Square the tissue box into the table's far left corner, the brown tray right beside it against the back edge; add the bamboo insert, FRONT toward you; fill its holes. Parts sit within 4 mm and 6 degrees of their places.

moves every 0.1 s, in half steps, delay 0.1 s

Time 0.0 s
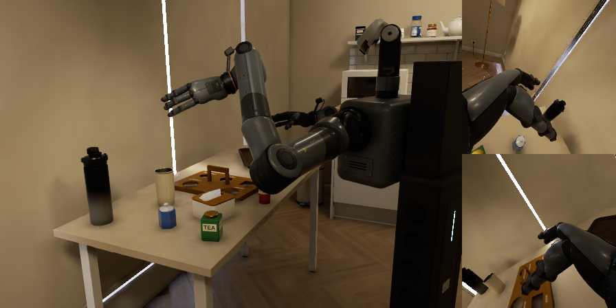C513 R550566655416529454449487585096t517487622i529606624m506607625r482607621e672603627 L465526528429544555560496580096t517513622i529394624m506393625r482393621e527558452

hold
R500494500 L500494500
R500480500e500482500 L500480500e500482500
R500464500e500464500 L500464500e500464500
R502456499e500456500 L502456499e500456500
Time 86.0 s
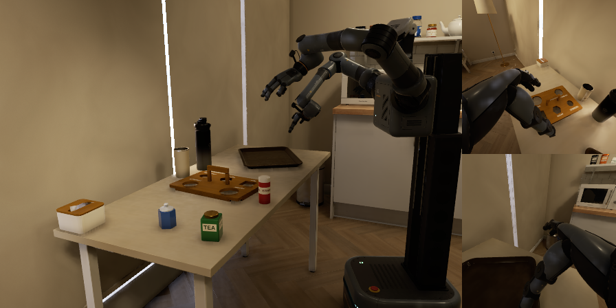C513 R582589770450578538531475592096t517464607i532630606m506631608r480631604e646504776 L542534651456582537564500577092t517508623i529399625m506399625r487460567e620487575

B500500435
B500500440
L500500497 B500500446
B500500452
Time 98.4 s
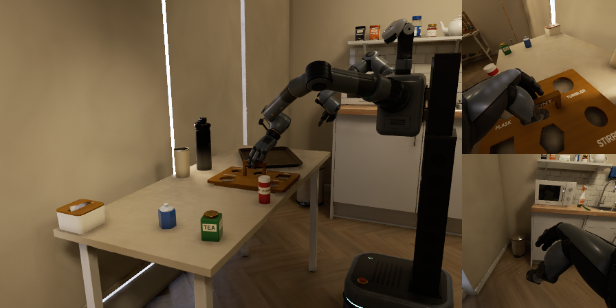C513 R631589804468578554563474573057t517508624i527580624m506582625r487540567e692504786 L522609655465592517544500590038t517479624i526425625m506424625r487458560e581515606

Rt500505500m500498500r500500501 Lm500498500r500501505
Rt500502500r500500501 Lr500501504
Rt500506500i500497500m500497500r500500499
Rt500503500i500501500m500499500r500500499 L500498500
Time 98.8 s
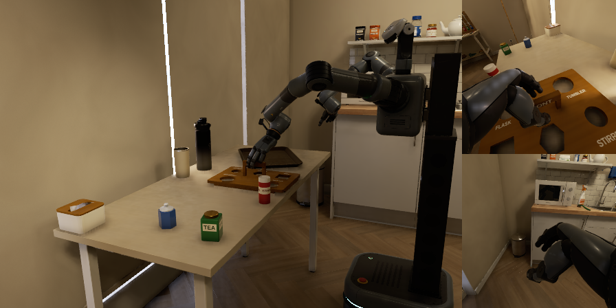C513 R631589804468578554563474573052t517511624i526579625m506580624r487540567e692504786 L522609655465592517544500590049t517486624i527420625m506420625r487459566e581515606

R489502499500498500500t500504500i500499500m500498500 L504488499
R476506499497494500500t499500500i500501500m500501500 L507472497e508478494
R456510499496488501500t500499500 L517450502500498500500e511472488
R434516501494482502500t500499500i500501500m500501500 L528436513501494502500e512470490
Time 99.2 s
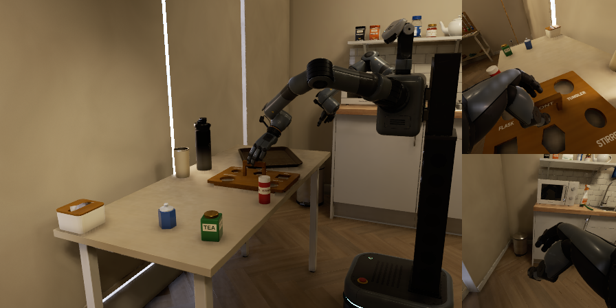C513 R627590804467578552561475576048t517515624i526579625m506579624r487540566e690504785 L523605655465592517544500590049t517486624i527420625m506420625r487459566e582513605

R412522502493478501500 L542456546501484504500
R394526502490474500500 L553490583501472507500
R383530504490470500500 L556524609500466510500
R378532505488468502500 L557542619500464510500
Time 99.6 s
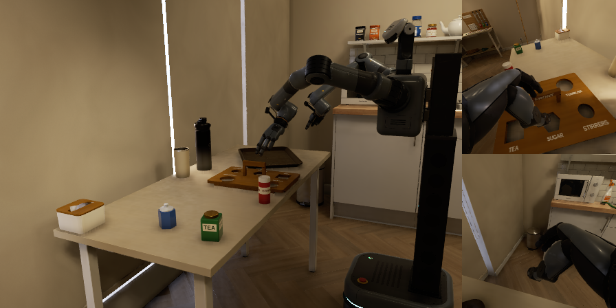C513 R607595803458581541547480586049t517514624i527579625m506580624r487540566e680506784 L532598667458590512530501595049t517486624i527420625m506420625r487459566e581510611

R377530503488468502500 L558548617502466509500
R376528502488468502500 L556548612502466509500
R375528500488466502500e442534482 L549542597502470509500
R376530502488466502500e443538479 L542536584503476507500
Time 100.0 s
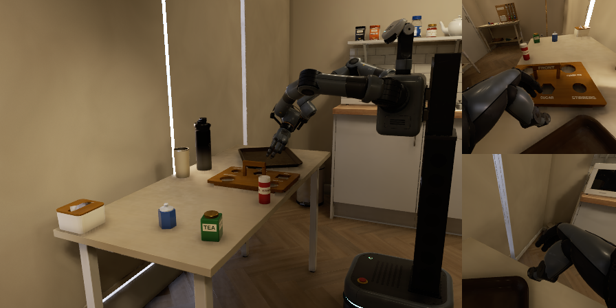C513 R580602803451584523526488596049t517514624i527579625m506580624r487540566e668512782 L544608692450587501504501600049t517486624i527420625m506420625r487459566e580522641

R379530502491468502500 L529526562502482506500
R382528502491470502500 L520518541502488503500
R396524501491472502500 L511508520501494502500
R414518502491476502500
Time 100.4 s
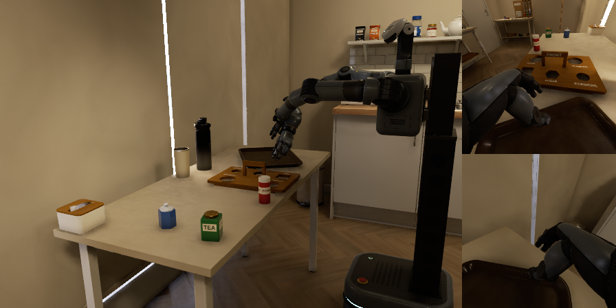C513 R553609802448585505503496600049t517514624i527579625m506580624r487540566e655522776 L550613704447585495491500600049t517486624i527420625m506420625r487459566e585532657

R437514502494484502500 L500500500
R458508502497490502500
R478504502498494501500
L501498502
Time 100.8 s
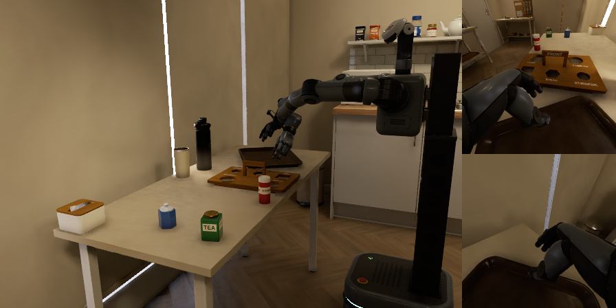C513 R541612801447585496492500600049t517514624i527579625m506580624r487540566e649532771 L550613704447585495491500600049t517486624i527420625m506420625r487459566e586533658

hold
hold
hold
R499500498 L499500498
hold
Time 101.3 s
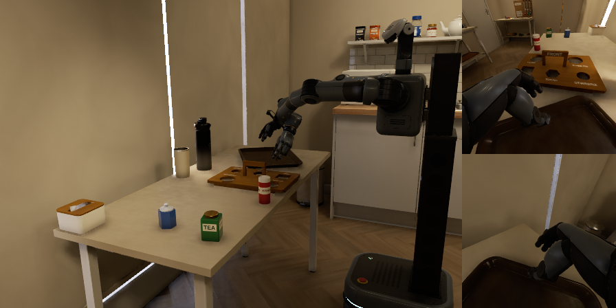C513 R541612802447585495491500600049t517514624i527579625m506580624r487540566e648533771 L550613704447585495491500600049t517486624i527420625m506420625r487459566e586533658

L499500498
hold
hold
R499512493 L498512497
R500526487 L492526496
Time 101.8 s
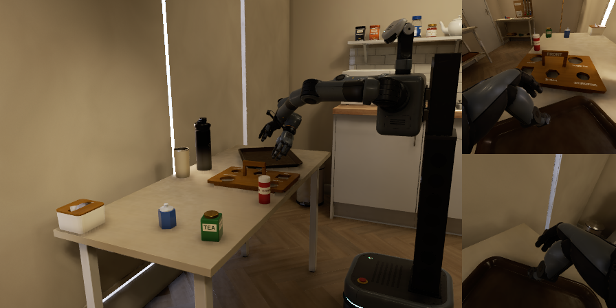C513 R541612801447585496492500600049t517514624i527579625m506580624r487540566e648533771 L549613704447585495491500600049t517486624i527420625m506420625r487459566e586533658

R497544487 L490540497
R494552492 L490548497
R493550495 L492544499
R493536498 L494532499
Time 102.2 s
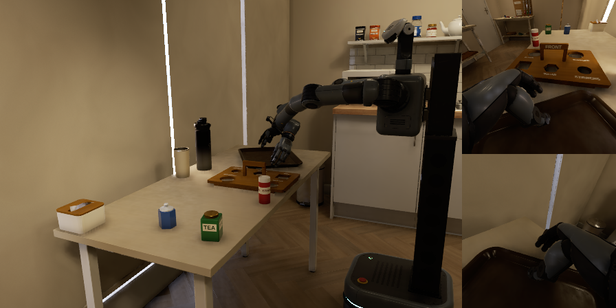C513 R540622799447585495491500600049t517514624i527579625m506580624r487540566e646539768 L547622703447585495491500600049t517486624i527420625m506420625r487459566e587538660

R496518498 L497516500
hold
hold
R500500500
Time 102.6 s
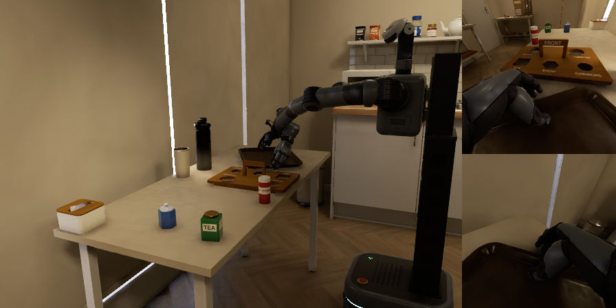C513 R539625799447585495491500600049t517514624i527579625m506580624r487540566e644543766 L547625703447585495491500600049t517486624i527420625m506420624r487459566e588541661

Rt500503500i500497500m500498500 Lt500497500i500503500m500502501
Rt500505500i500495500m500495500 Lt500495500i500505500m500505501
Rt500505500 Lt500495500i499505500m500505500
Rt500504500i500495500m500495500 Lt500495500i499506500m500505500
Rt500504500i500495500m500495500 Lt500496500i499506500m500506500
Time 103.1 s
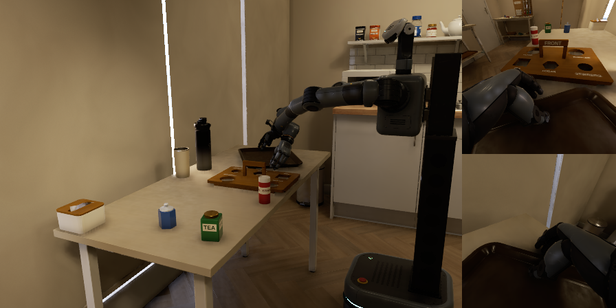C513 R539625799447585495491500600040t517519624i526575625m506575624r487540566e644543766 L547625703447585495491500600040t517481624i526425625m506424625r487459566e588541661

Rt500504500i500495500m500495500 Lt500496500i499506500
Rt500504500i500495500m500495500 Lt500496500i499506500m500505500
R501500502t500504500i500495500m500495500 L501504502502502499500t500495500i499506500m500505500
Rt500504500i500495500m500495500 Lt500495500i499506500m500505500
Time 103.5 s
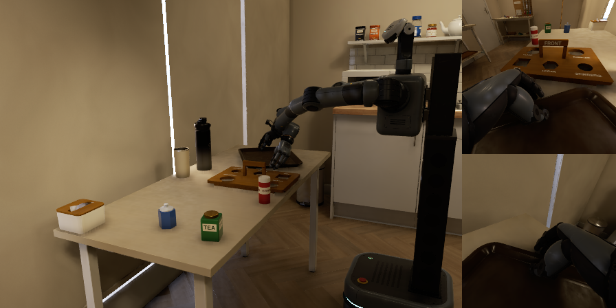C513 R539625799447585495491500600029t517523624i525568625m506569624r487540566e644543766 L547625703447585495491501600030t517477624i525433625m506428625r487459566e588541661

Rt500505500i500495500m500495500 Lt500495500i499506500m500505500
Rt500505500i500495500m500495500 Lt500495500i499507500m500505500
Rt500505500i500495500m500495500 Lt500495500i500501499m500505500
Rt500505500i500499500m500495500 Lt500495500m500505500
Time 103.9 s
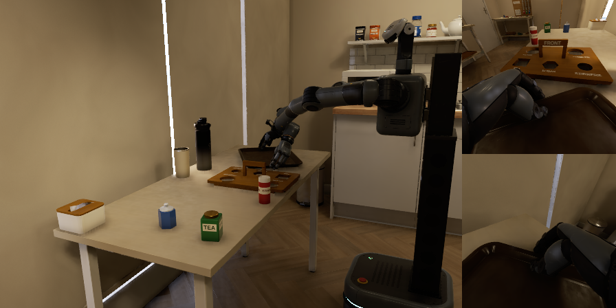C513 R540625799447585495491500600018t517529624i525563625m506562624r487540566e644543766 L547625703447585495492500600018t517470624i525439626m506432625r487459566e588541660

Rt500505500m500495500 Lt500499500m500505500
Rt500505500m500495500 Lm500505500
R498502497t500505500m500495500 Lm500505500
Rt500500499m500494500 Lm500505500
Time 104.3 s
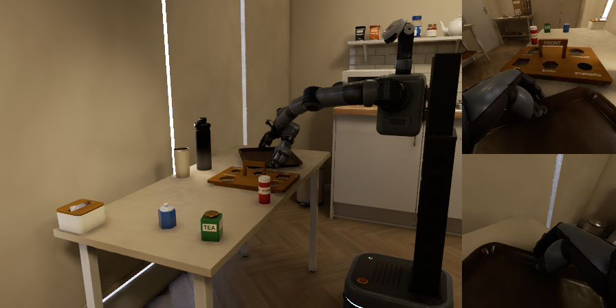C513 R540625799447585495492500600010t517534624i525563625m506558625r487540566e644543766 L547625703447585495492500600015t517469624i525437625m506437625r487459566e588541660

Rt500502499i500498499m500498499 Lm500505500
Rt501513496i499492498m500494496r500500499 Lm500505500
R500500500t503525491i499488496m500490493r500500497 Lm500505500
Rt504531486i499484494m500486492 Lm500505500
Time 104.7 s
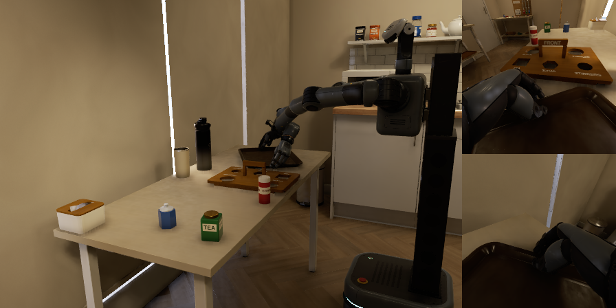C513 R539625799447585495491500600006t517536623i525562625m506555625r487540566e644543766 L547625703447585495492500600012t517469624i525437625m506443624r487459566e588541660

Rt503529487r500500497 Lm500505500
Ri499483493r500500497 Lt500493498i500503499m500502499
Lt502481494i499508498m500506496r500500498
Ri499483494r500500497 Lt501484495i500506498m500505497r500500497
Lt501487496i499507498
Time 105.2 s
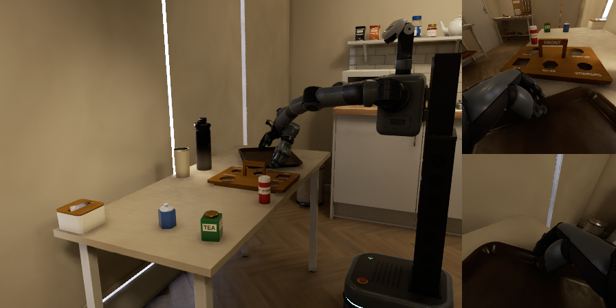C513 R539625799447585495492501600004t517538623i525562624m506555624r487540561e644543766 L547625703447585496492500600007t517466623i525438624m506446624r487459566e588541660

Rr500501497 Lr500500497
hold
Lr500499498
R500498500r500501499 L500498497
R500486500 L500488497
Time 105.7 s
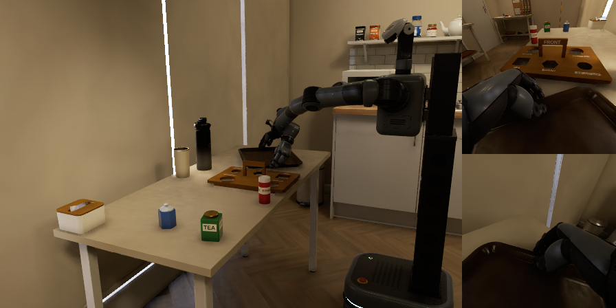C513 R539625799447585495492501600004t517538623i525562625m506555624r487541558e645543766 L547625703447585496492500600007t517465623i525438624m506447623r487459561e588541660

R502470499500500500500 L500472497500500500500
R510446497500502500500 L501446494500502500500t501486496i499509498m500505498
R521428491500506500500 L498428488500506500500t501485495i499509497r500500499
R538416480500512500500 L495416478500512500500t502484495i499510497m500506497
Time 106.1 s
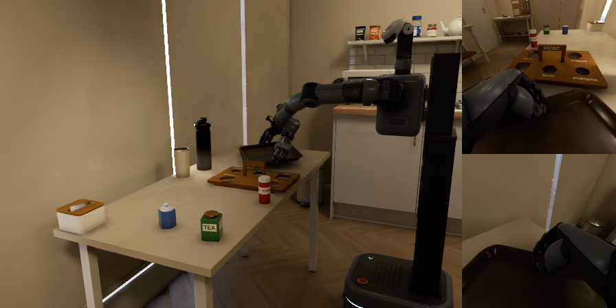C513 R541618798447585495493501600004t517538623i525562625m506554624r487542557e646538769 L547618703447585497493499600006t517465623i525438625m506447624r487458561e586536658

R555412469502518499500 L496410470500518500500t502483494i499511496m500507496r500500499
R561408464502520499500 L497408467498520501500t502482493r500500499
R561408461500520500500 L497410467498520501500t502481493i499512496m500507496
R561412461500520500500e539426507 L493412469498518501500t502480493i499513496m500508497r500500499
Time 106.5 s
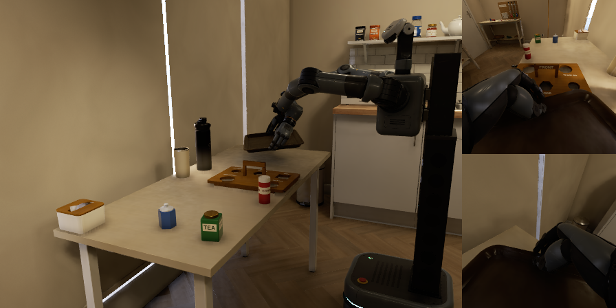C513 R552599792446584502506501600003t517538623i525562625m506554624r487542557e654520775 L546599697447585504507499600005t517464623i525438625m506448623r487458560e582521647

R563412460500520497500 L493412472500518500500t502480492i499514495m500508496
R562410458500520497500 L495412471499520498500t502479492m500509496
R562410456502520499500 L496410473497520500500t502478491i499515494m500509495
R561412454502520499500 L496410475498520501500t503477490i499516494m500510495r500499499e518444445
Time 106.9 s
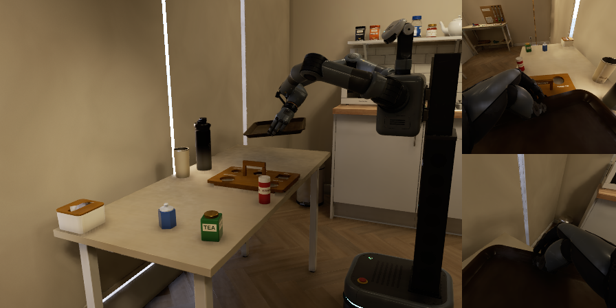C513 R565580785447584510520501598003t517538623i525562625m506554624r487542557e663506776 L544580691449585512521499598004t517464623i525438625m506448624r487458559e582507633

R559412455499520498500 L494412477498520501500t503476490
R559410453499520498500 L495412478498520501500
R559412453500520497500i499482493m500489494r500501499 L497412480498518501500t503474489i499517493r500500499
R555418453502518499500 L498418481500518500500t503473488i499518493m500511494
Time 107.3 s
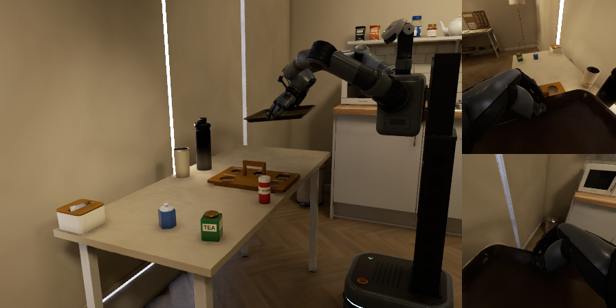C513 R578561776449584517535502594003t517538623i525562625m506554624r486542557e671496776 L543560686450585520536499593003t517463623i525438625m506449624r486457558e586496620

R547428457502516499500 L499428483499516498500
R535444467499512498500 L498446488498512501500
R522464480499508498500 L499466496498508501500
R510482490e503486490 L500484500
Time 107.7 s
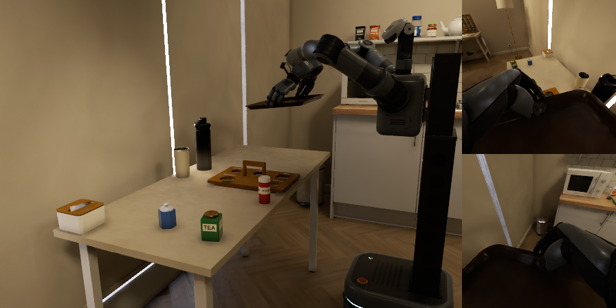C513 R588547769451584523545502589003t517538623i525562625m506554624r486543556e676490774 L543547683453585525545499589003t517463623i525438625m506449624r486458557e590492609

hold
R500498497502500499500
hold
R500498497
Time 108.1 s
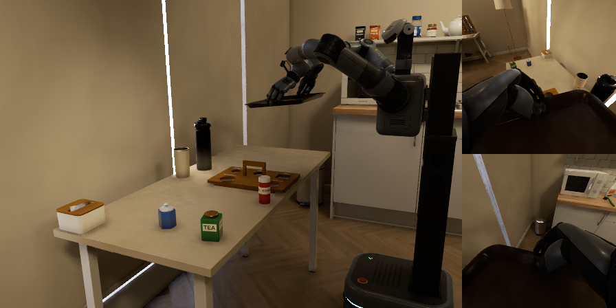C513 R588546768452585523546501589003t517538623i525562625m506554624r486543556e677488773 L543545683454585525546499589003t517463623i525438625m506449624r486458557e591491608

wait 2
B500500504
B500500513
B500500525
R498498494t505526488 L500500497 B500500535
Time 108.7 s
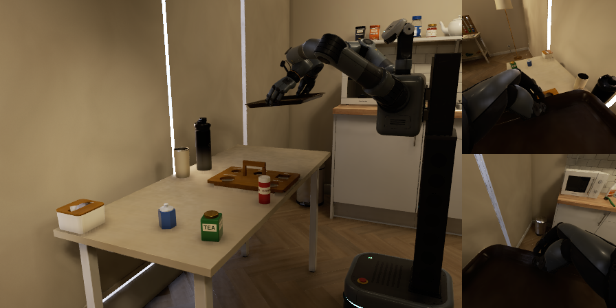C513 R587546767452585523545502589003t517538623i525562625m506554624r486543556e676488773 L543545681453585525545499589003t517463623i525438625m506449624r486458557e592491607

L499500496i498519492r500500499 B500500543
B500500551
R499500496 L502498499 B500500558
Rt504526488i498481492m500489495 L502498499 B500500564
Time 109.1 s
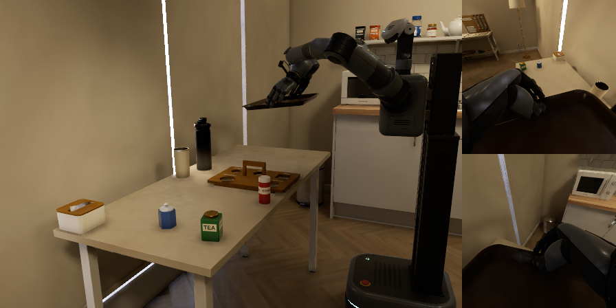C513 R575545753449585517533501594003t517538623i525562625m506554624r486543556e662488769 L541545662450585519534499594003t517463623i525438625m506449624r486457557e599491595

B500500570
B500500575
R501498494 L503500498 B500500578
B500500581
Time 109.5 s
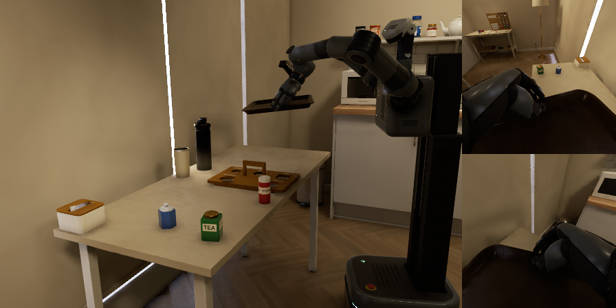C513 R558546726447585506513501599003t517538623i525562625m506554624r486543556e640488760 L544545630448585508514499599003t517463623i525438624m506449624r486457557e615491576

L503498500 B500500582
B500500582
B500500581
B500500579
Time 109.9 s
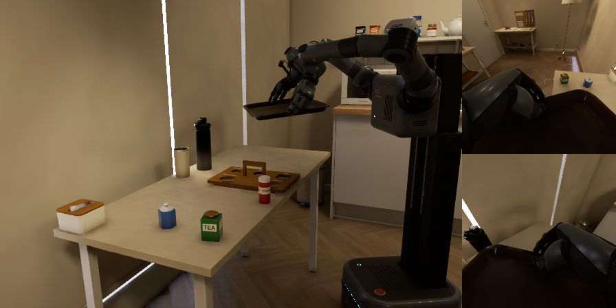C513 R546546691447585493489501599003t517538623i525562625m506554624r486543556e617488744 L556545594447585495489499599003t517463623i525438624m506449624r486457557e638491559

B500500575
B500500570
B500500564
R501498502 B500500557
